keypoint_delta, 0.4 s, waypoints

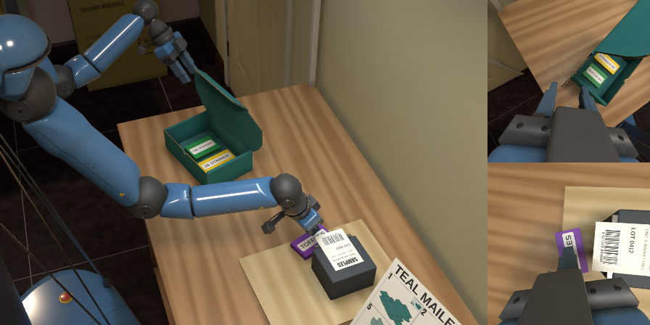R 155 1265 1084, 35 90 25, 58 0 -81, 0. L -185 1142 1595, 51 84 -20, -37 0 -93, 44. Base. Camera 1331, -1 69 73, 100 2 0

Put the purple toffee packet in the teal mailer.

R511523503499501500499501500 L499500500501500500501500500 B500500500
